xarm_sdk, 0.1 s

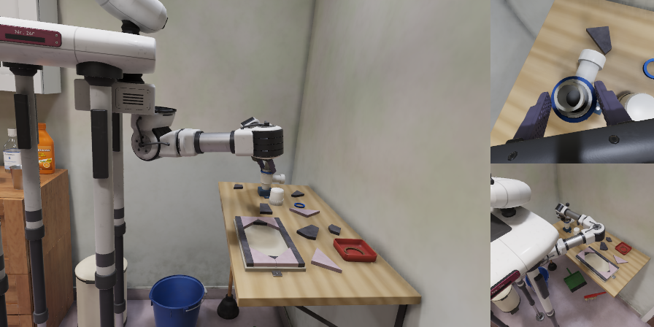R 723 231 122, 52 25 -82, 43 -90 0, 58. Base. Camera 233 -1011 463, 29 93 -24, 96 -27 9
arm.set_servo_cartesian([722.7, 230.8, 121.9, -180.0, -34.9, 25.5])
arm.set_gripper_position(446)
base.move(0.0, 0.0, 0.0)

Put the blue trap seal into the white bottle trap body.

arm.set_servo_cartesian([722.6, 230.9, 116.3, -180.0, -34.9, 25.5])
arm.set_gripper_position(271)
base.move(-0.1, -0.1, 0.0)
